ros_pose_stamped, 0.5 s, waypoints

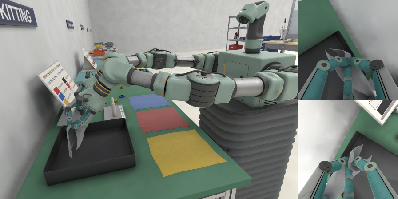R 810 -80 183, 70 -1 -72, -72 1 -70, 1, tips 0 -6 147, 6 6 148, -8 6 145. L 812 90 182, 70 0 -72, 72 -1 70, 4, tips 0 11 144, 6 -3 143, -10 -6 142. Base. Camera 677 698 481, -21 -91 -37, -97 25 -5
right_pose: {position: {x: 0.8103, y: -0.0800, z: 0.1831}, orientation: {x: -0.651, y: 0.659, z: -0.268, w: 0.264}}
right_gripper: {position: 0.0005}
right_thumb: {thumb_x: 0.0000, thumb_y: -0.0060, thumb_z: 0.1468}
right_index: {index_x: 0.0056, index_y: 0.0062, index_z: 0.1478}
right_middle: {middle_x: -0.0084, middle_y: 0.0060, middle_z: 0.1450}
left_pose: {position: {x: 0.8119, y: 0.0900, z: 0.1824}, orientation: {x: 0.657, y: 0.653, z: 0.266, w: 0.267}}
left_gripper: {position: 0.0036}
left_thumb: {thumb_x: 0.0000, thumb_y: 0.0109, thumb_z: 0.1440}
left_index: {index_x: 0.0062, index_y: -0.0034, index_z: 0.1434}
left_middle: {middle_x: -0.0097, middle_y: -0.0061, middle_z: 0.1424}
base: {forward: 0.0000, left: 0.0000, turn_left: 0.000}

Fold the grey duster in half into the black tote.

right_pose: {position: {x: 0.8412, y: -0.0803, z: 0.1551}, orientation: {x: -0.642, y: 0.648, z: -0.292, w: 0.287}}
right_gripper: {position: 0.0105}
right_thumb: {thumb_x: 0.0000, thumb_y: 0.0113, thumb_z: 0.1365}
right_index: {index_x: -0.0162, index_y: -0.0094, index_z: 0.1311}
right_middle: {middle_x: 0.0086, middle_y: -0.0047, middle_z: 0.1332}
left_pose: {position: {x: 0.8416, y: 0.0896, z: 0.1549}, orientation: {x: 0.647, y: 0.643, z: 0.288, w: 0.291}}
left_gripper: {position: 0.0000}
left_thumb: {thumb_x: 0.0000, thumb_y: -0.0002, thumb_z: 0.1381}
left_index: {index_x: -0.0087, index_y: 0.0048, index_z: 0.1333}
left_middle: {middle_x: 0.0008, middle_y: 0.0001, middle_z: 0.1359}
base: {forward: 0.0001, left: 0.0001, turn_left: 0.000}
